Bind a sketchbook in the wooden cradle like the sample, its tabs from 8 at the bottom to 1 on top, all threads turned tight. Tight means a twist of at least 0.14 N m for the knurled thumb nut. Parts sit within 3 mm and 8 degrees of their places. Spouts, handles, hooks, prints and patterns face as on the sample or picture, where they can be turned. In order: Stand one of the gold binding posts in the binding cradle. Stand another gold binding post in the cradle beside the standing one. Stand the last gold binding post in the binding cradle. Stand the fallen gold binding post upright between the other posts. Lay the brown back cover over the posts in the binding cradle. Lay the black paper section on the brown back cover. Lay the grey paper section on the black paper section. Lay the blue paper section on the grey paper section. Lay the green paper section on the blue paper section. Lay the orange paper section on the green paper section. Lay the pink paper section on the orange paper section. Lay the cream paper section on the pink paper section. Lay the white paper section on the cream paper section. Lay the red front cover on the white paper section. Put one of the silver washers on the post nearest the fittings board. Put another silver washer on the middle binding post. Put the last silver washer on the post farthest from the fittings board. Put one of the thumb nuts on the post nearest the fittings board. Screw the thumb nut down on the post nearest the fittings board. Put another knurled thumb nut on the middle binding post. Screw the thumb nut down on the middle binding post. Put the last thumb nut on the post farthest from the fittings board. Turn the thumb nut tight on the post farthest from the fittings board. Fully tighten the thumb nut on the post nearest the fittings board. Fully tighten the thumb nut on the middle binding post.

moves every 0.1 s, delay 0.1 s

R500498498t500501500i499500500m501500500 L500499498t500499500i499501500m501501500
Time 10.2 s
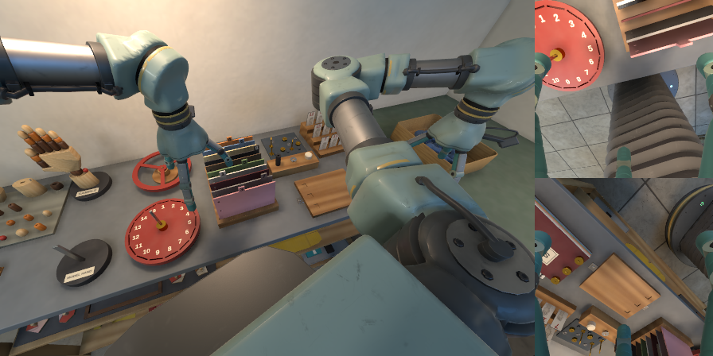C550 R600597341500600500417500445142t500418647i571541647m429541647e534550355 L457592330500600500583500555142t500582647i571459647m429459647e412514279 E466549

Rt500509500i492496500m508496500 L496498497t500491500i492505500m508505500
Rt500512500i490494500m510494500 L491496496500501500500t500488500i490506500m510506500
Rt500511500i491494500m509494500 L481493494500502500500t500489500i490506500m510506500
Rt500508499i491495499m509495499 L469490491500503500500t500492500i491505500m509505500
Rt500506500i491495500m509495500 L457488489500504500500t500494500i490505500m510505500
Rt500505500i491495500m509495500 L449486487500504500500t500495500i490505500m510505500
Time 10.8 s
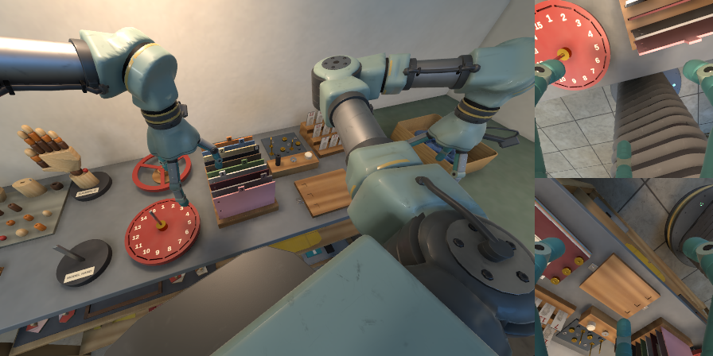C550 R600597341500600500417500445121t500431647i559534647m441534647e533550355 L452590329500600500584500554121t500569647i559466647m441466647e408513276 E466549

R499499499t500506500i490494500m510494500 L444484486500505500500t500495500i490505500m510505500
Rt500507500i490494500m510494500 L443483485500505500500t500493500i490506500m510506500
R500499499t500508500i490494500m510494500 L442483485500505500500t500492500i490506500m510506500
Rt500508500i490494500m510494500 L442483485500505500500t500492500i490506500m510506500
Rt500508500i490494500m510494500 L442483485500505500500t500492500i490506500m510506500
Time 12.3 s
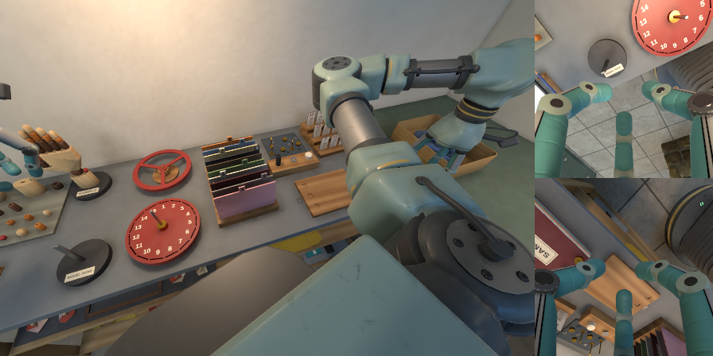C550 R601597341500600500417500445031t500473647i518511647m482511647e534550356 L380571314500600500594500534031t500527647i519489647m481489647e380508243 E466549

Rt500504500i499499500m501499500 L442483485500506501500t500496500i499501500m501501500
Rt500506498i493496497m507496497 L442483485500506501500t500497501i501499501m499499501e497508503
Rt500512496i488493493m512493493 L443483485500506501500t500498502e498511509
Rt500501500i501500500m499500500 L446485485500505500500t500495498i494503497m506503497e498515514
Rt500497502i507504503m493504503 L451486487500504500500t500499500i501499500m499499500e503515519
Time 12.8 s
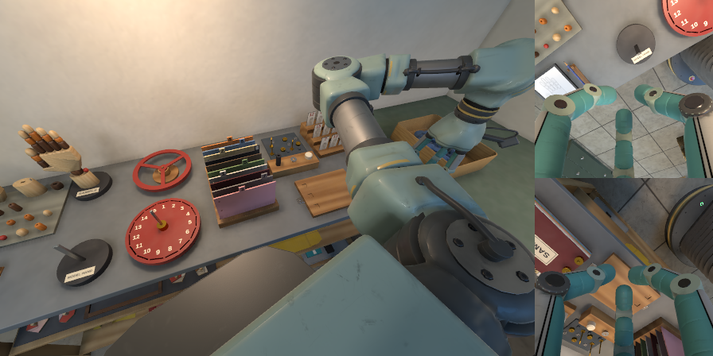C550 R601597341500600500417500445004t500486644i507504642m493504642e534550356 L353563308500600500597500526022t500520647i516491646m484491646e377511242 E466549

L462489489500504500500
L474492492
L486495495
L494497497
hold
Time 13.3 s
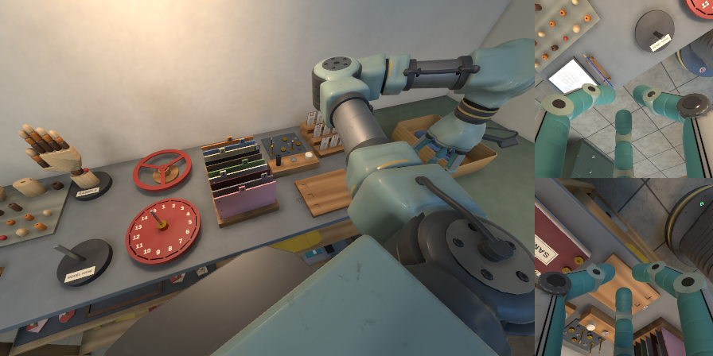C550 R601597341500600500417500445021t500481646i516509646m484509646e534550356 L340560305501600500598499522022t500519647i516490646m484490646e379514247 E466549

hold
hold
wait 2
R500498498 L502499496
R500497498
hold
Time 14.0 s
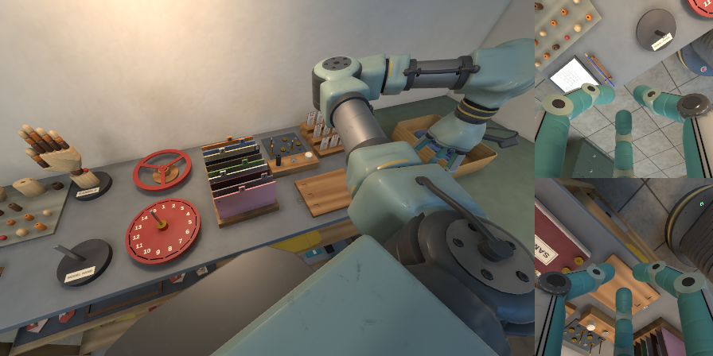C550 R601597341500600500417500445022t500481647i516509646m484509646e534550356 L339560304500600500598500522022t500519647i516490646m484490646e379514247 E466549

hold
hold
hold
B500498494
B501496481
L503499498 B502492466
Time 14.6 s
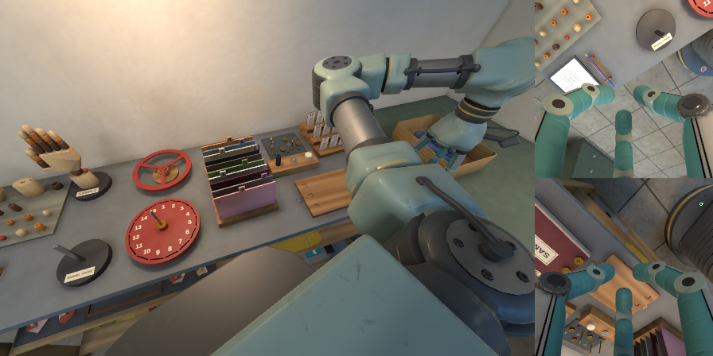C550 R601596341500600500416500445022t500481647i516509646m484509646e535550356 L339560305500600500598500521022t500519647i516490646m484490646e379514247 E466549

B502489453
B502486443
R503501500 B502484434
B503483429
B503483426
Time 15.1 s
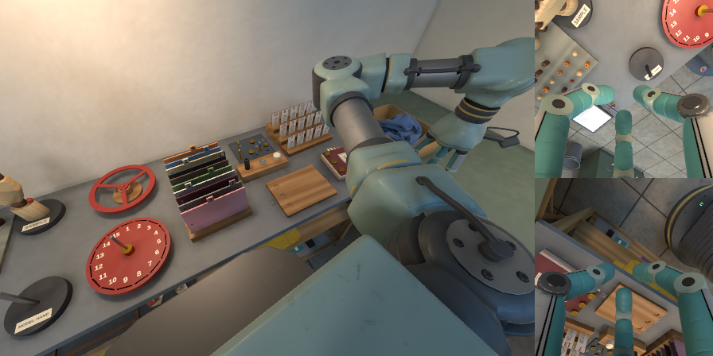C550 R605592341500600500415500447022t500481647i516509646m484509646e539546357 L342556312500600500598500519022t500519647i516490646m484490646e380510253 E466549

B502483426
B502483430
B502485437
B502487446
B502490458
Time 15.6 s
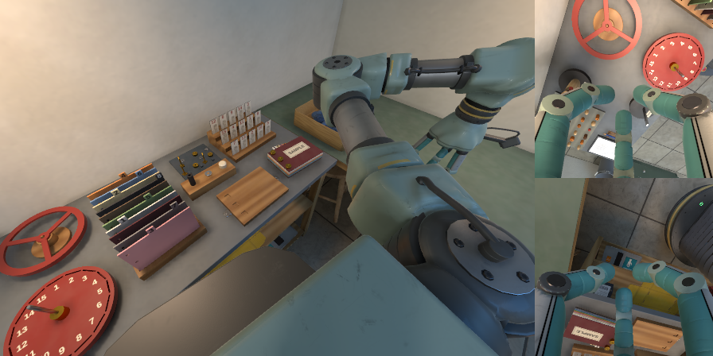C550 R608597336500600500414500449022t500481647i516509646m484509646e545550353 L346560311500600499598500517022t500519647i516490646m484490646e383514254 E466549

B501493472
B501497486
B501498491
B503497485
B505495471
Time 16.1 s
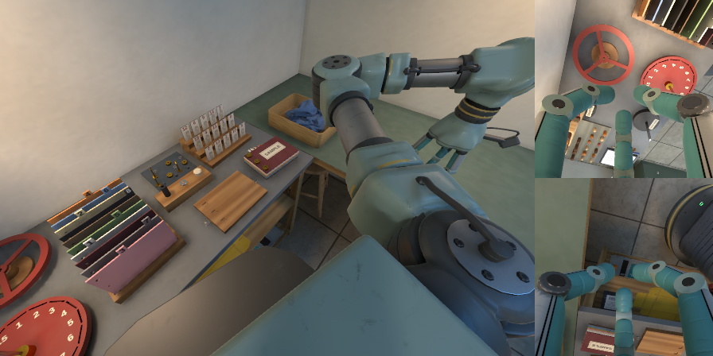C549 R601599343500600500417500444022t500481647i516509646m484509646e534552357 L340562303500600500597500523022t500519647i516490646m484490646e379516246 E466549

B507493456
B508490444
B510488436
B511487430
B511486426
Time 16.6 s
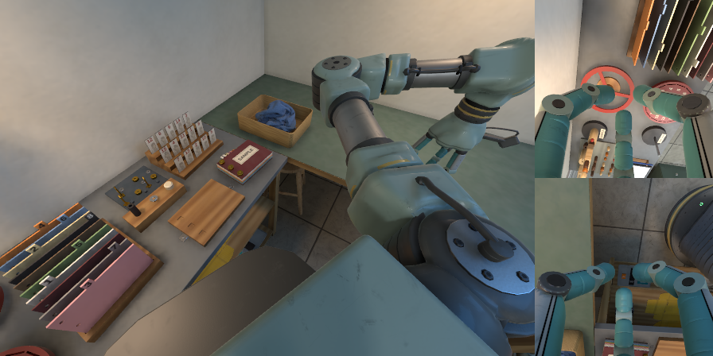C550 R607593343500600500416500445022t500481647i516509646m484509646e541547357 L346557307500600500598500521022t500519647i516490646m484490646e385511249 E466549

B511486426
B511487429
B510488435
B508490443
B507492454
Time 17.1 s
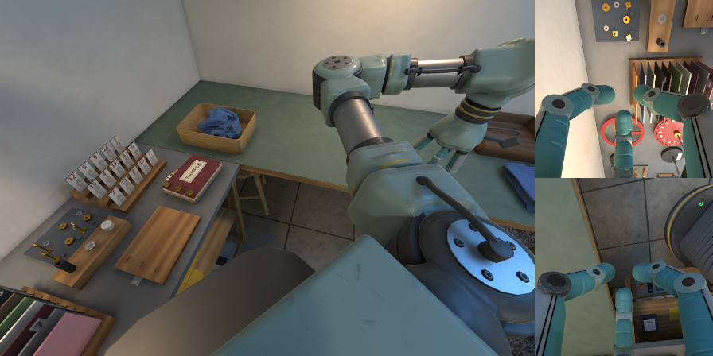C550 R604596336500600500416500446022t500481647i516509646m484509646e538550352 L342560304500600500598500520022t500519647i516490646m484490646e380514245 E466549

B505494467
L499499496501500500500 B503497482
hold
hold
hold
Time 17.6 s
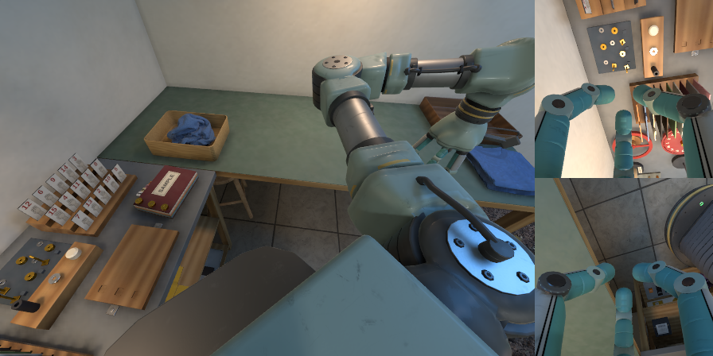C549 R601594339500600500417500445022t500481647i516509646m484509646e535548353 L340557302500600500598500522022t500519647i516490646m484490646e379512243 E466549

hold
hold
L502499499 E501500
E514500
E540499
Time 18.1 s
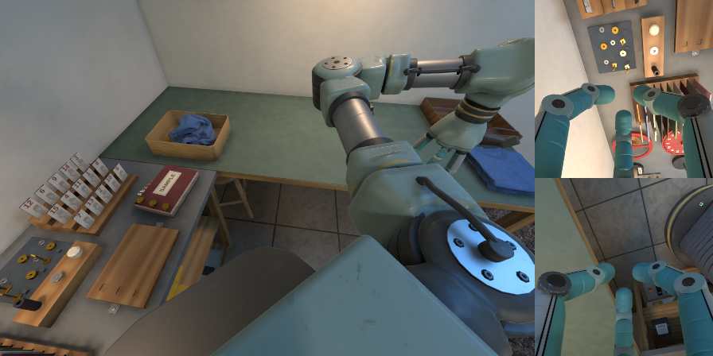C549 R604596341500600500417500444022t500481647i516509646m484509646e537549355 L343559302500600500597500522022t500519647i516490646m484490646e382513245 E466549

E574499
E606499
E629499
E642498
E641498
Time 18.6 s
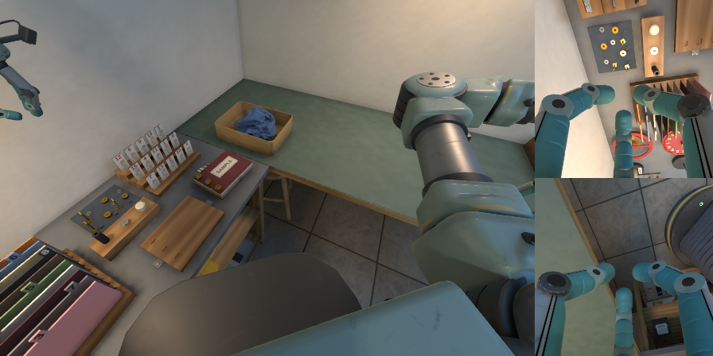C550 R637595301500600500403500474022t500481647i516509646m484509646e578549335 L377558348500600500599500490022t500519647i516490646m484490646e396512281 E489549

E627498
E600499
E565499
hold
hold
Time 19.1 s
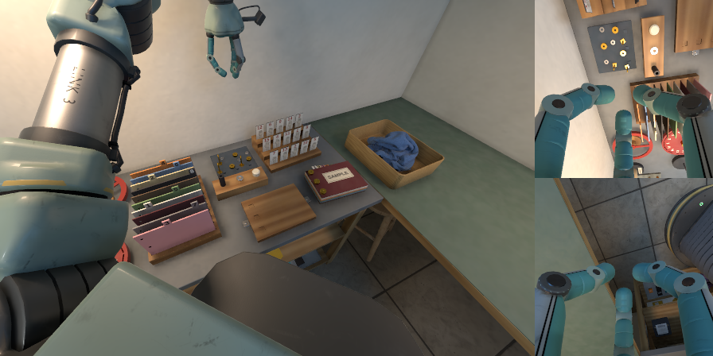C548 R646593207500600500408500539022t500481647i516509646m484509646e622546271 L471556405500600500572500430022t500519647i516490646m484490646e445510341 E526548

hold
hold
hold
hold
L499506498
L498513498e495511505
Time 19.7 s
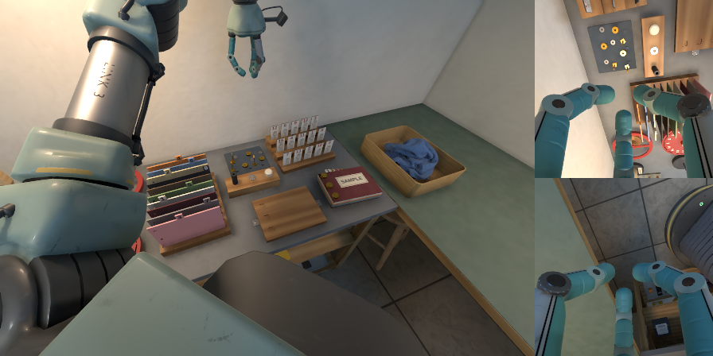C549 R647597192500600500411500546022t500481647i516509646m484509646e628551257 L488560404500600500566500425022t500519647i516490646m484490646e457514341 E528548

L498526498500501500500e488517508
L497537499500502500500
L498545499
L498550499500502500500
L498551498500502499500
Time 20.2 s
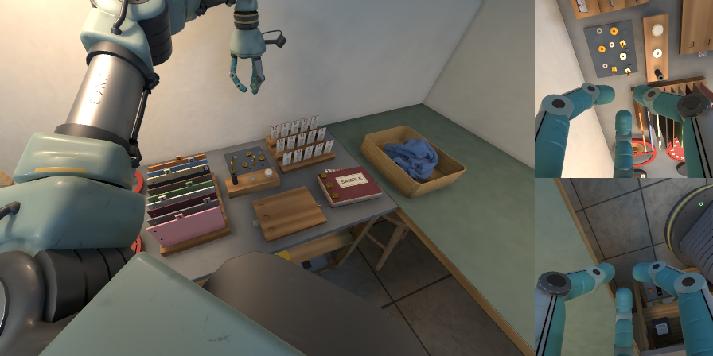C549 R647597193500600500411500546022t500481647i516509646m484509646e628551257 L488574404500600500565500424022t500519647i516490646m484490646e451521344 E528548

L498551498500502499500
L498551498500502499500
L498551498500502500500
L499551499501502500500
L499551499501502500500
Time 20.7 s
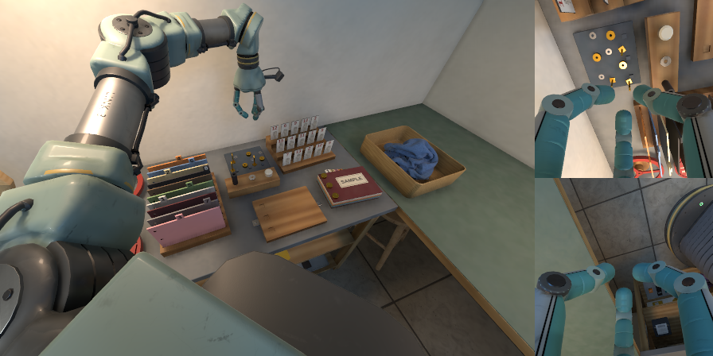C549 R647597193500600500411500546022t500481647i516509646m484509646e628551257 L488597403500600500562500422022t500519647i516490646m484490646e445532347 E528548

L498551499500502500500
L498551498500503500500
L498551499
L498551499500502499500
L499549499500502499500
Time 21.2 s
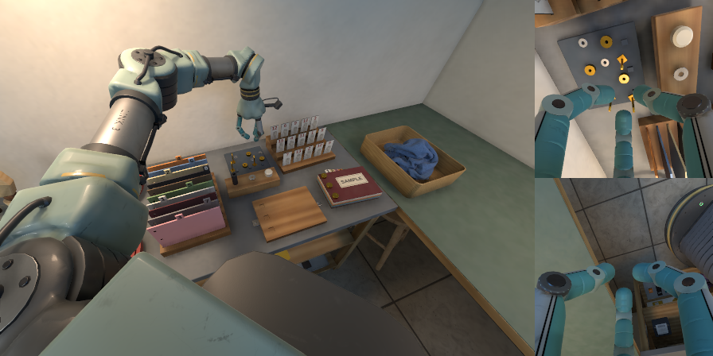C549 R647597192500600500411500546022t500481647i516509646m484509646e628551257 L488619403500600500560500420022t500519647i516490646m484490646e444544349 E528548

L499545498
L499535498501502500500
L499524499
L499512499
hold
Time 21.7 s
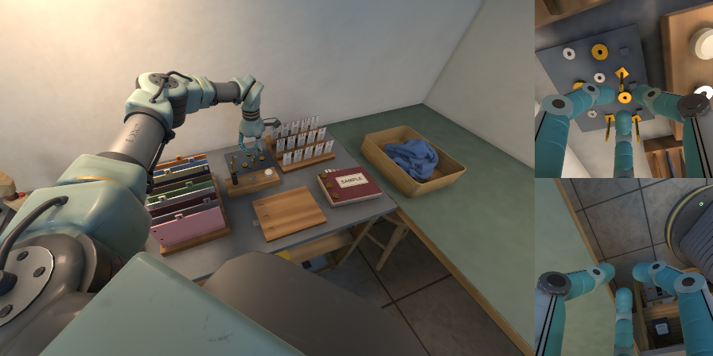C549 R647597192500600500411500546022t500481647i516509646m484509646e628551257 L487635403500600500558500418022t500519647i516490646m484490646e446555349 E528548

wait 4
L499498499
hold
hold
L499501500500503500500t500495500i497502500m503502500
L499506500500507500500
L498516500500508500500i497502500m503502500
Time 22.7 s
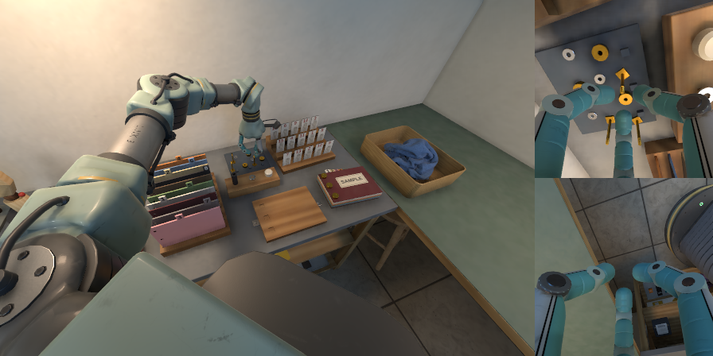C549 R647597192500600500411500546022t500481647i516509646m484509646e628551257 L487636404500600500556500417019t500517647i515491646m485491646e447556349 E528548

L498526500500508500500t500498499i497502499m503502499
L498531500t500495498i494504497m506504497
L499532499t500499500i499501500m501501500
L499524499t500496498i496502498m504502498
L499515499t500497499i497502499m503502499
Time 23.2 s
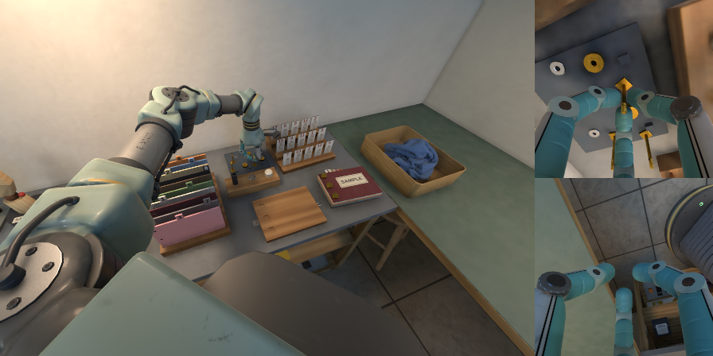C549 R647597193500600500411500546022t500481647i516509646m484509646e628551257 L487648404500600500549500413008t500512646i510494645m489494645e450564349 E528548

L499507499t500502501i502499502m498499502
Li503498502m497498502
Lt500504502
hold
hold
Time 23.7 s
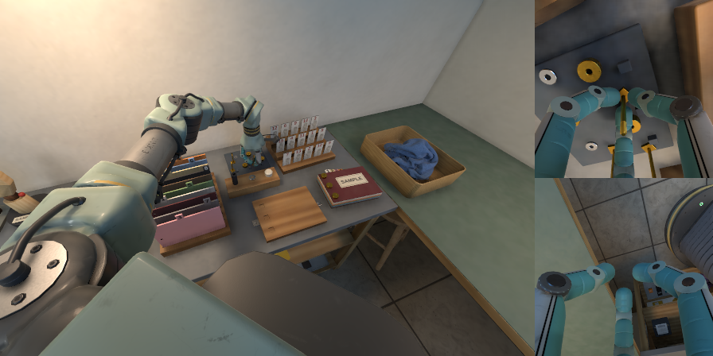C549 R647597192500600500411500546022t500481647i516509646m484509646e628551257 L487651404500600500549500413012t500514647i512493646m488493646e451566349 E528548

Lt500495500i496502500m504502500
hold
Lt500494500
Lt500495500i496503500m504503500
Lt500495500i496503500m504503500
Lt500499500i499501500m500501500
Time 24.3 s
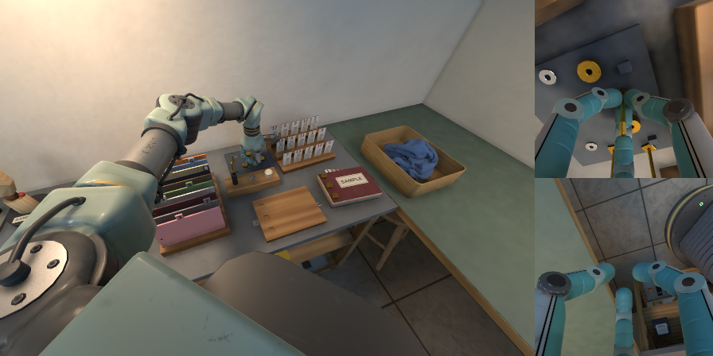C549 R647597192500600500411500546022t500481647i516509646m484509646e628551257 L487651404500600500549500413003t500509647i509495647m491495647e451566349 E528548

Lt500496497i496503497m504502497
hold
hold
hold
hold
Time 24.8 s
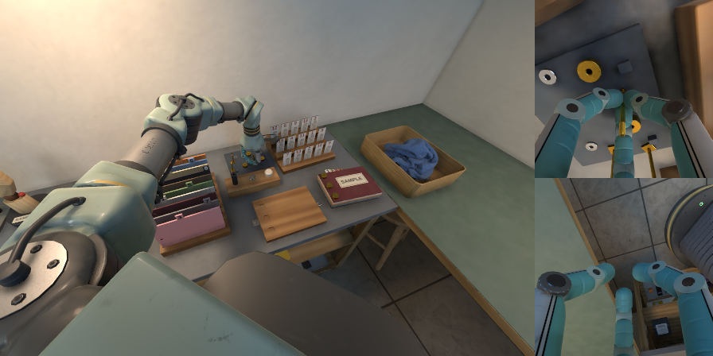C549 R647597192500600500411500546022t500481647i516509646m484509646e628551257 L487651404500600500549500413002t500508646i508495647m492495646e451566349 E528548

L499495498t500494497i493504496m507504496
L499491499t500493497i492505495m508505495
L499487499
L499483498i492505495
L499472497500501500500
L500461494
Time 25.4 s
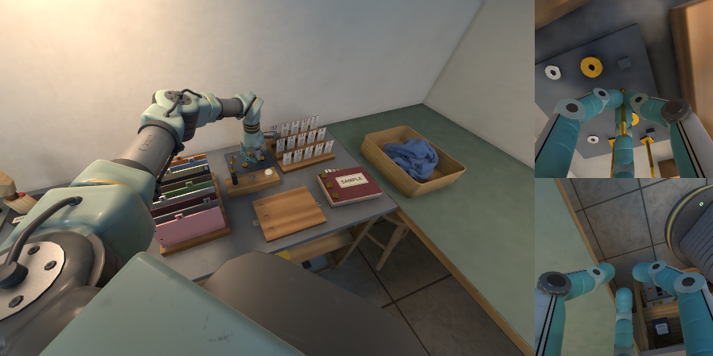C549 R647597192500600500411500546022t500481647i516509646m484509646e628551257 L487647404500600500549500413000t500507647i507495646m493496646e450564349 E528548

L501453488500502500500
L503450480499504500500
L503453471499506500500
L505459463500508500500
L506471456500509500500
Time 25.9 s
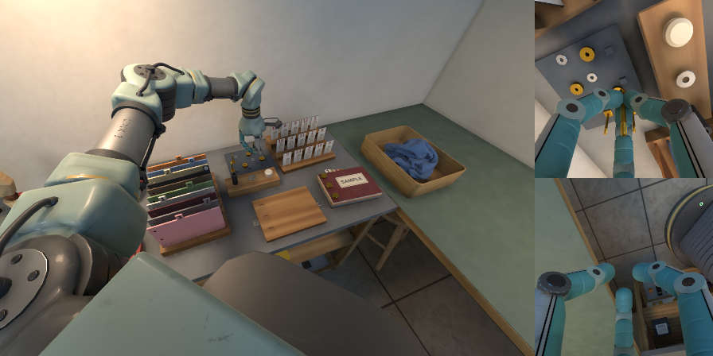C549 R647597192500600500411500546022t500481647i516509646m484509646e628551257 L489627396500600500543500410000t500507647i507495646m493496646e439548348 E528548

L507481451500510500500
L508489449499510500500
L508494448499511500500
L508498448499511500500
L508504448499511500500
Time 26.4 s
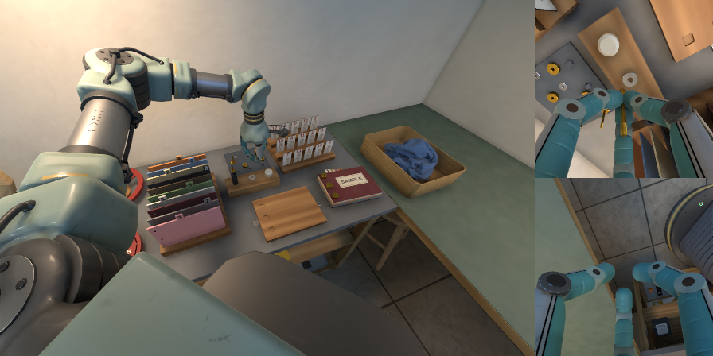C549 R647597193500600500411500546022t500481647i516509646m484509646e628551258 L492622375500600500529500404000t500507647i507495646m493496646e431543346 E528548

L508515449500511500500
L507527452500510500500
L506538456499509500500
L505544462499508499500
L504543471499506499500
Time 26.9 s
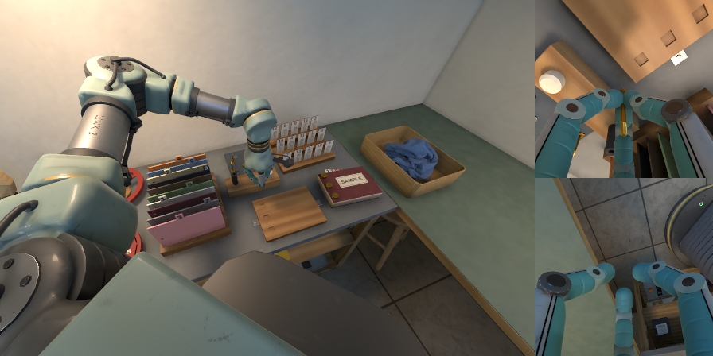C548 R647597193500600500411500546022t500481647i516509646m484509646e628551258 L495634356499600500515500401000t500507647i507495646m493496646e431549347 E528548

L503538480500504499500
L501527489
L500518495500501500500
L499509498
hold
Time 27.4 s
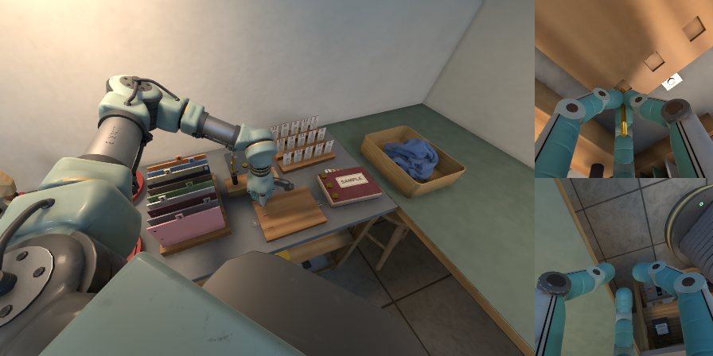C548 R647597193500600500411500546022t500481647i516509646m484509646e628551258 L496645350500600500511500401000t500507647i507495646m493496646e432555347 E528548

hold
hold
L499500499503502498500
L498501499507503496500
L497504498512505493500
L497505497515506491500
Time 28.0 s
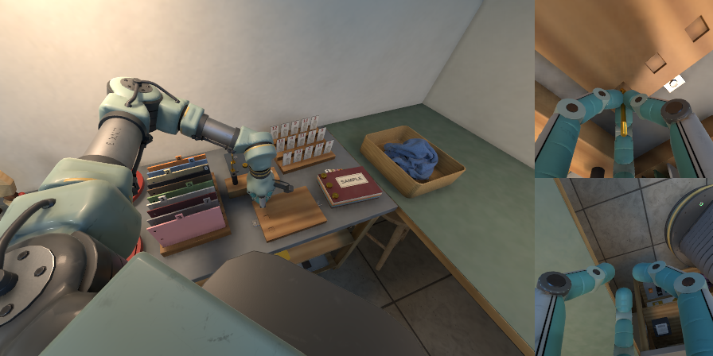C548 R647597193500600500411500546022t500481647i516509646m484509646e628551258 L496646351502600503510502401000t500507647i507495646m493496646e432556347 E528548

L498506497516507491500
L499505497514506492500
L499504498509504494500
L499503498
L498501498
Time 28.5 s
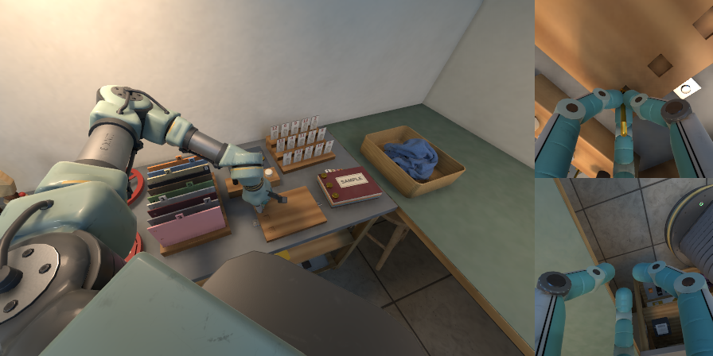C548 R647597193500600500411500546022t500481647i516509646m484509646e628551258 L496649350514596522503522402000t500507647i507495646m493496646e425560345 E528548

L498500496
L497499495498500501500
L497499495496500502500
L498499497492500504500
L499500499489500506500
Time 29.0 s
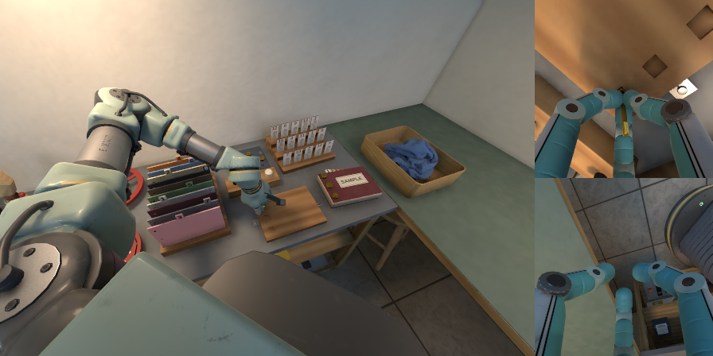C548 R647597193500600500411500546022t500481647i516509646m484509646e628551258 L496649349514597521502521402000t500507647i507495646m493496646e425560345 E528548

L500501501485500508500
L501502503482500509500
L501502504481500509500
L501501504482500507500
L501500503e517499504
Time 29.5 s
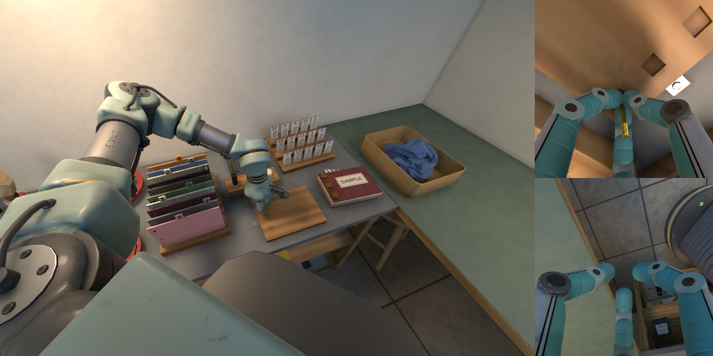C548 R647597193500600500411500546022t500481647i516509646m484509646e628551258 L496650350504600501501501400000t500506646i508495646m493495646e431558347 E528548

Le509499502
L499500500502500499500m508504496
L499500499506500498500
L499499499506500498500
hold
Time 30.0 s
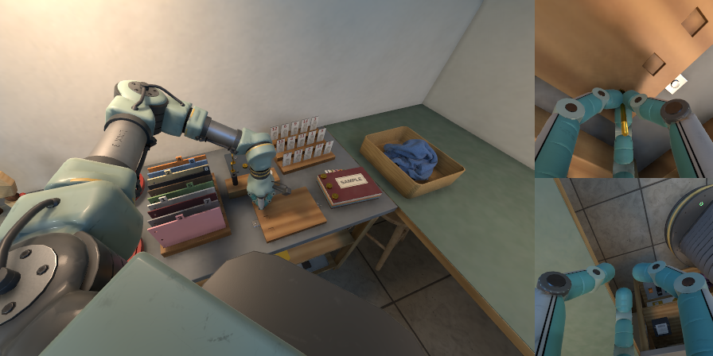C549 R646596192500600500412500547022t500481647i516509646m484509646e627550257 L497649351501600495500495400000t500507647i508495646m493495646e434556349 E528548

L499499500501500499500
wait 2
Lt500495498i493503497m506503497
Lt500498499i498501499m502501499
Lt500501500i501500500m499500500
Lt500502500i502499500m498499500
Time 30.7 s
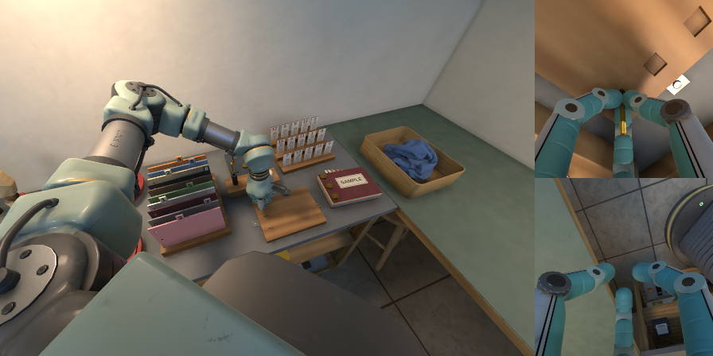C549 R646596192500600500412500547022t500481647i516509646m484509646e627550257 L497649351502600496500496400002t500507647i509494646m492495646e433556349 E528548

Lt500504500i503499500m497498500
Lt500504500i504498500m496498500
Lt500512500i508496500m492495500
Lm492495500
Lt500509500m492496501
Lt500502500m493497501
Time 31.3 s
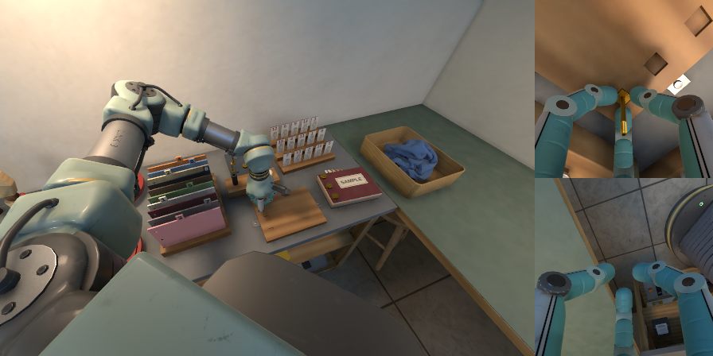C549 R646596192500600500412500547022t500481647i516509646m484509646e627550257 L497649352502600496500496400019t500518647i515491646m486491646e433556349 E528548

Lt500499500
Li500500501m495498501
L499499499i499500500
L499496499501500500500
L499492499501500501500m498499501
L499484499502500501500m501500501
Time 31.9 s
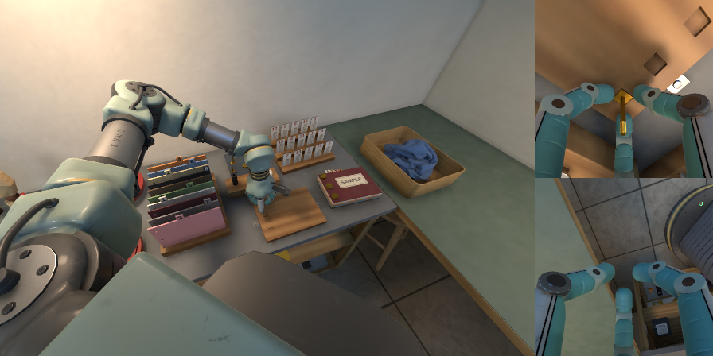C549 R646596192500600500412500547022t500481647i516509646m484509646e627550257 L497649352502600497500497400026t500519647i517490647m479488647e433556349 E528548

L500476499502500501500m504502500
L500470499502500501500
L499468500502499502500
L498471501m502501500
L496475504
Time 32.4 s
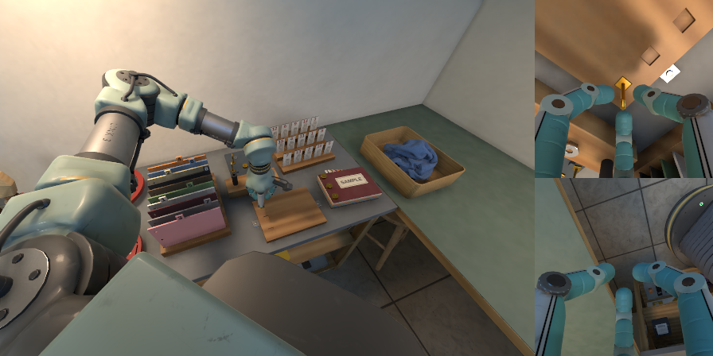C549 R646596192500600500412500547022t500481647i516509646m484509646e627550257 L497640352501600499500499400023t500519647i517490646m482490647e433550349 E528548

L490474512500497500500
L483470522500495500500
L476469531500492500500
L472472537500491500500
L470480540500490500500
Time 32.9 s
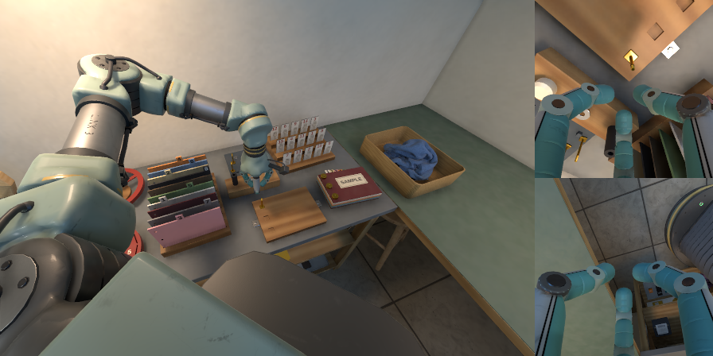C549 R646596192500600500412500547022t500481647i516509646m484509646e627550257 L491627360500600500507500400023t500519647i517490646m483490647e425542346 E528548

L470487542500490500500
L469492542500490500500
L470495542500490500500
L469497542501490500500
L469499541501490500500
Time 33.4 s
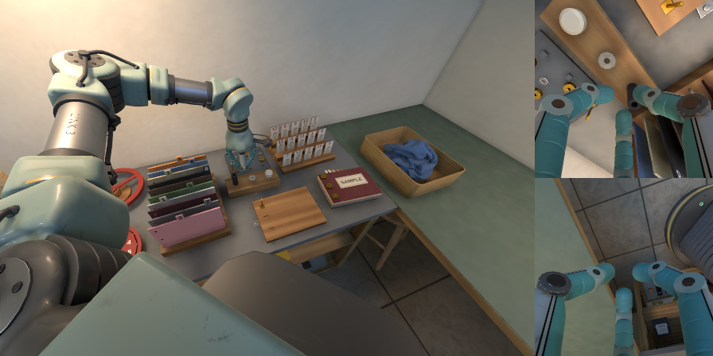C549 R646596192500600500412500547022t500481647i516509646m484509646e628550257 L479622378500600499522499402023t500519647i517490646m483490647e420542344 E528548

L470505540501490500500
L471512538500491500500
L477522532500493500500
L483530524501495500500
L490530513501497501500
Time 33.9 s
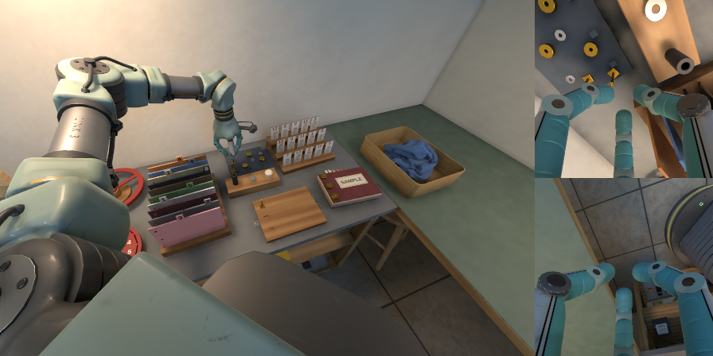C549 R646596192500600500412500547022t500481647i516509646m484509646e628550257 L468627394501600499534499406023t500519647i517490646m484490647e422547345 E528548

L495524505
L498513501
hold
L500500499
hold
